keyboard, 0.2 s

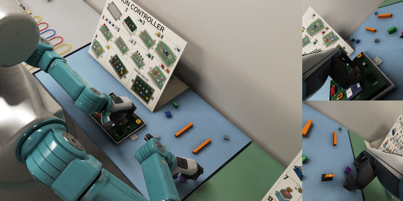R 119 1098 560, 3 100 1, 100 -3 6, 23, tips 16 21 106, 17 73 107, 6 43 75. L -83 1091 789, 4 100 5, -76 6 -64, 4, tips 18 -33 106, 19 -58 109, 6 -45 63. Base. Camera 1917, 1 78 63, 100 -1 0

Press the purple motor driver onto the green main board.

L> a1 r1 s1 x4
